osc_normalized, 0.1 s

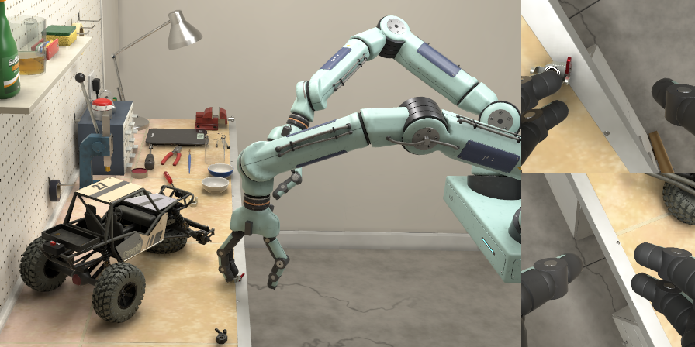R 731 -52 139, 43 45 -79, 86 -48 19, 45, tips 0 -35 177, 15 32 178, -15 33 178. L 779 244 35, 2 1 -100, -91 42 -1, 79, tips 0 51 177, 15 -51 177, -15 -49 178. Camera 875 1724 860, -7 -93 -36, -100 5 4

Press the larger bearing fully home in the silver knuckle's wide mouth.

[0.000, 0.000, 0.000, 0.000, 0.000, 0.000, 0.40, 0.000, 0.000, 0.000, 0.000, 0.000, 0.000, 0.000, 0.000, 0.000, 0.005, 0.009, 0.002, 0.000, 0.000, 0.000, -0.04, 0.000, 0.000, 0.000, 0.000, 0.000, 0.000, 0.000, 0.000, 0.000]
